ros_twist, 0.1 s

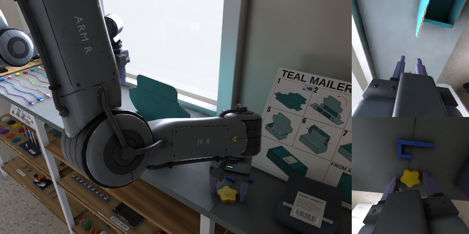R 333 -362 16, 0 0 -100, 34 -94 0, 65. L 451 181 140, 0 0 -100, -100 6 0, 30. Base. Camera -153 -593 565, 66 54 -52, 63 -78 -2

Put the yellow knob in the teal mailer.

right_twist: {linear: {x: 0.000, y: 0.000, z: 0.000}, angular: {x: 0.00, y: 0.00, z: 0.00}}
right_gripper: {position: 0.057}
left_twist: {linear: {x: 0.000, y: 0.000, z: 0.000}, angular: {x: 0.00, y: 0.00, z: 0.00}}
left_gripper: {position: 0.030}
cmd_vel: {linear: {x: 0.000, y: 0.000}, angular: {z: 0.00}}
